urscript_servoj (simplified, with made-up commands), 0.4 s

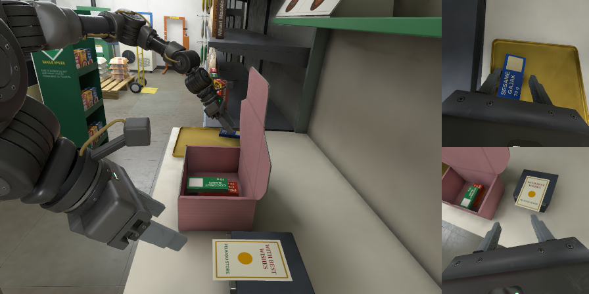R joints 115 25 -126 130 -33 -34 -37, 514 -78 146, 53 43 -73, 63 -78 0, 63. L joints 98 76 -122 94 -28 -8 -79, 575 570 40, 63 -3 -78, -5 -100 0, 60. Torso joints 733. Base. Camera 603 -347 405, -6 89 -44, 99 10 6
right: servoj([2.0109, 0.4386, -2.1939, 2.2727, -0.5751, -0.5883, -0.6500])
right: rq_move(108)
left: servoj([1.7101, 1.3323, -2.1284, 1.6359, -0.4824, -0.1463, -1.3768])
left: rq_move(117)
set_torso([0.733])
set_base([0.000, 0.000, 0.0000])

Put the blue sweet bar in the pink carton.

right: servoj([2.0090, 0.4324, -2.1929, 2.2626, -0.5755, -0.5814, -0.6498])
left: servoj([1.6517, 1.2924, -2.1353, 1.5799, -0.4209, -0.1285, -1.3751])
left: rq_move(131)
set_base([0.000, 0.000, -0.0001])
